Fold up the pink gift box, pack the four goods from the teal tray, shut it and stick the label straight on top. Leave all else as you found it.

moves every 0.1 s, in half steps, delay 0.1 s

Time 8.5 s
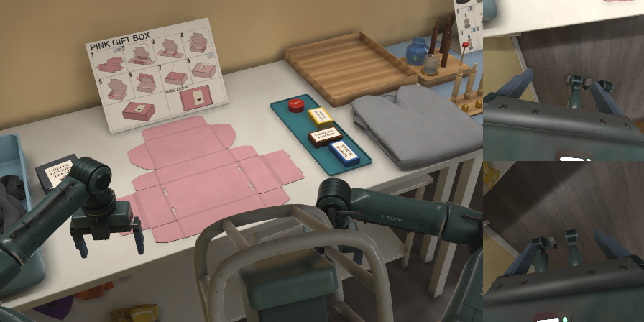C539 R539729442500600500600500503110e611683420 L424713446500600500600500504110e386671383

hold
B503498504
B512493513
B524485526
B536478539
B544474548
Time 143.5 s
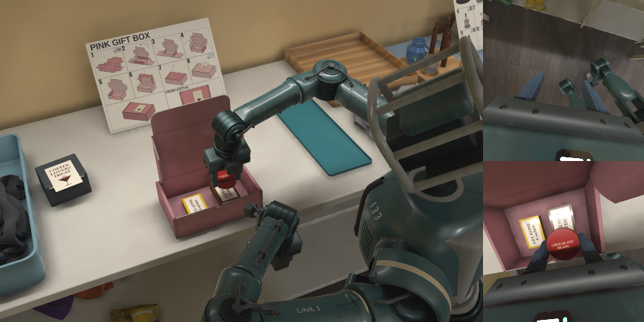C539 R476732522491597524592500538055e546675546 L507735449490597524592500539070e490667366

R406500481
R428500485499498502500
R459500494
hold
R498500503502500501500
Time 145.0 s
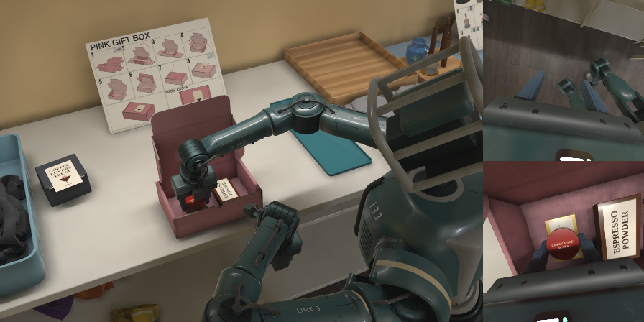C539 R460749520490596524592500539055e535686532 L507735449490597524592500539070e490667366

hold
hold
R500500500500500500500
hold
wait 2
R500500500500500500513
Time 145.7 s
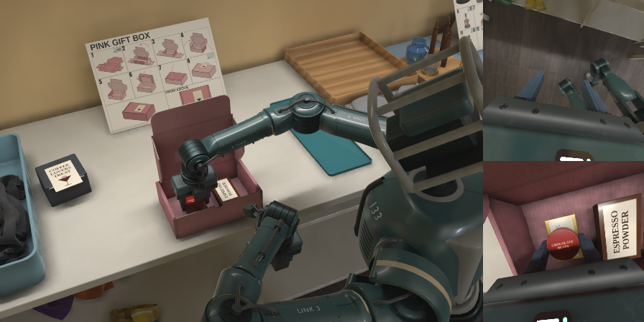C539 R460749520490596524592500539055e535686532 L507735449490597524592500539070e490667366

hold
hold
hold
R500496500
R500488500
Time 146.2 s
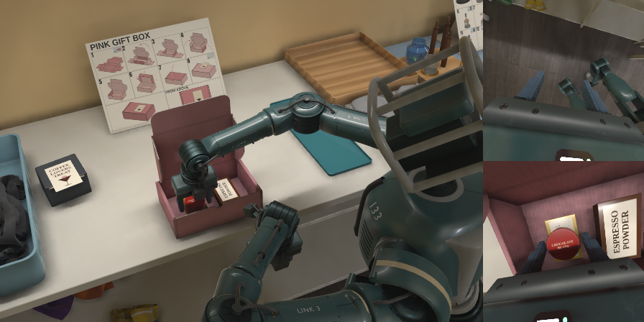C539 R460749520490596524592500539068e535686532 L507735449490597524592500539070e490667366

R500468500498500499500
R500434500
R500414503499504502500
R502418504498514509500
R504432505496522515500
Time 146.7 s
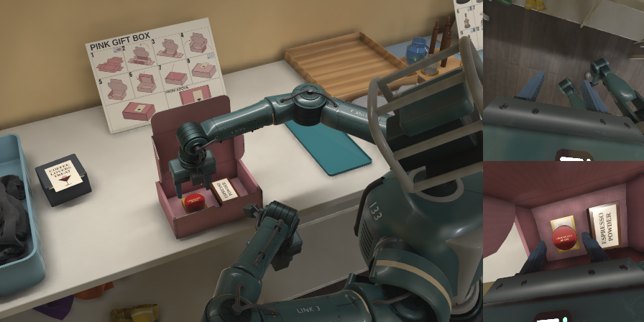C539 R460733520488596524594503535068e537678533 L507735449490597524592500539070e490667366

R504442508494528518500
R504448508493530520500
R504448508493532520500
R504448508493532520500
R504448508494532521500
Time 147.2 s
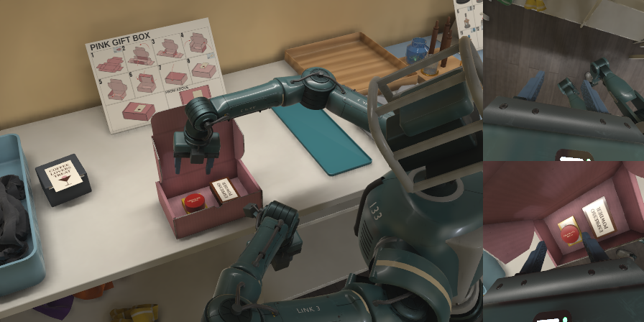C539 R461718522477595522597522507068e542671539 L507735449490597524592500539070e490667366

R505448509493532522500
R504450508491532521500
R504450508493532520500
R504448508494534521500
R505448506494532521500
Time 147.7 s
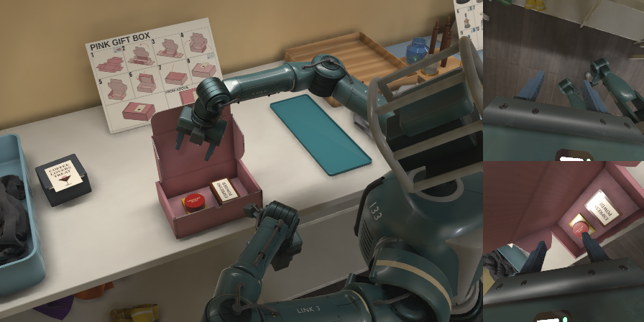C539 R462705524466590525589540477068e548665543 L507735449490597524592500539070e490667366

R504448508491532521500
R505448509491532521500
R504450508494530521500
R505450509494530521500
R507454513495532519500
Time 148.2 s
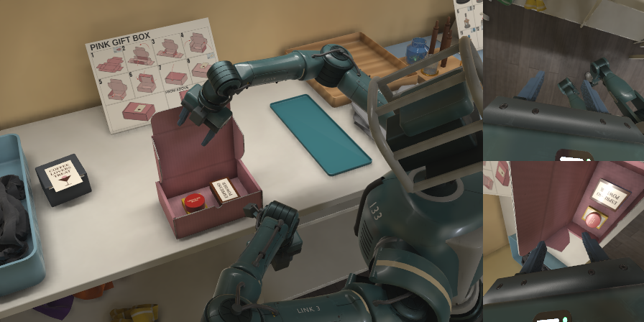C539 R463691526456584530569554451068e552660545 L507735449490597524592500539070e490667366

R511466521498532519500
R517482531503532520500
R521494541505532519500
R523498546508532519500
R523500543509530517500
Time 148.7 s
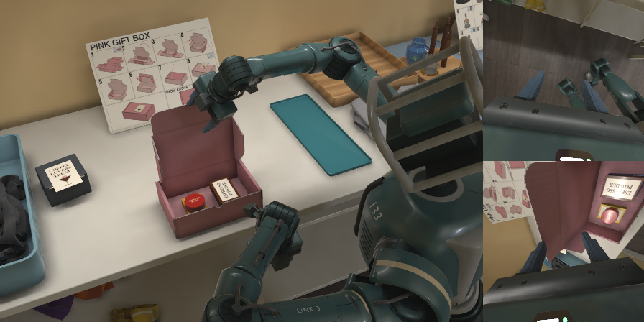C539 R468686535452575546541565436068e557657548 L507735449490597524592500539070e490667366

R520502536509526515500
R515502527507518508500
R507500513505510504500
R503498502502504501500
R500500497
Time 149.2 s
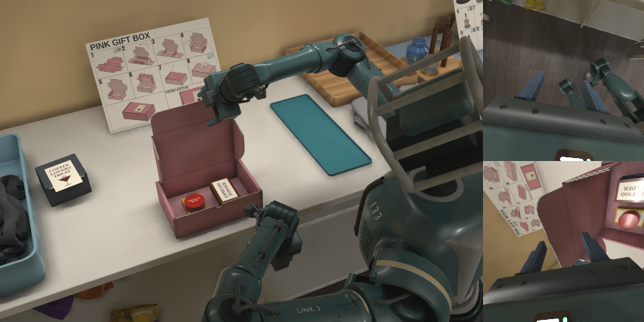C539 R471686540454569556527571435068e559657550 L507735449490597524592500539070e490667366

hold
R498504503500498500507
R495514514
R489526524
R484538533e503512510
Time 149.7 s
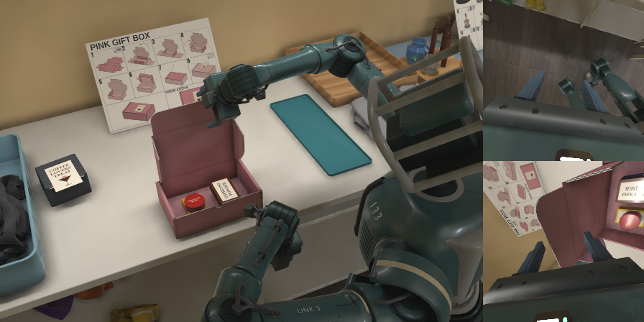C539 R470689543454569556528571435075e559659551 L507735449490597524592500539070e490667366

R483540538e501516511
R486532535
R490524523
hold
R499502502
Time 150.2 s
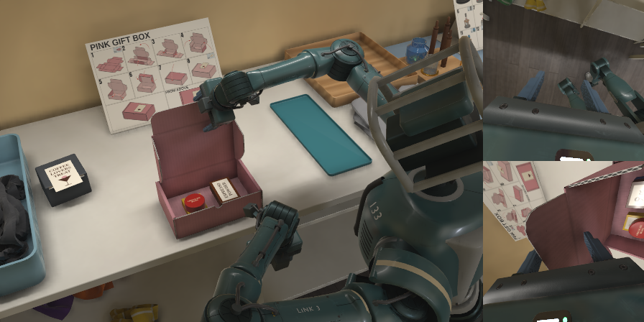C539 R467696550454569556528571435075e559662553 L507735449490597524592500539070e490667366

hold
hold
R500498497511500506460
R503496492524500511460
R509496482530500513460
R514498473530500513460
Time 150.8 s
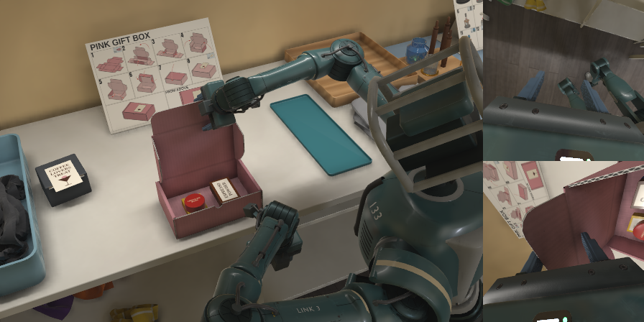C539 R468695549450560563524579444057e559661552 L507735449490597524592500539070e490667366

R512508474530502513490
R510520480531502512490 L500500500
R507526488531502512464
R505534491530500510500
R501534498528500509500
